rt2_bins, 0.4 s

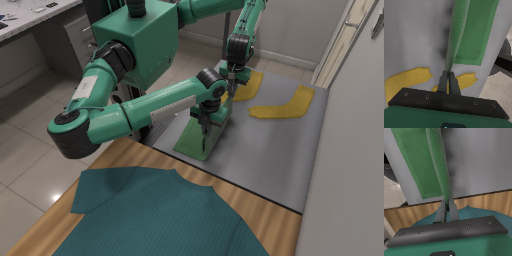R 508 -277 907, -1 0 -100, 100 0 -1, 8. L 508 -43 907, 0 1 -100, -100 1 0, 6. Base. Camera 710 -770 1531, -31 58 -75, 89 47 0

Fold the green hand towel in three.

0 123 127 125 128 128 128 241 121 128 125 128 128 128 238 128 128 128
